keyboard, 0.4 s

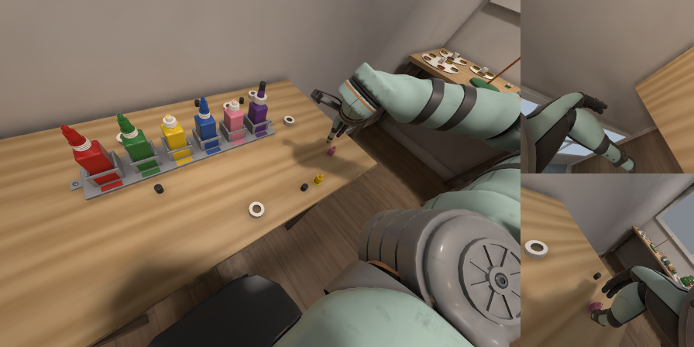R 266 327 368, -1 100 0, 68 1 74, 31, tips 12 18 105, 17 61 105, 4 61 105. L -487 121 -44, 0 100 0, 77 0 -64, 81, tips 13 10 103, 18 -89 104, 3 -90 105. Base. Camera 406, 14 83 55, 99 -17 0

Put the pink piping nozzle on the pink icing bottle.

R> d26 f17 w1 e4
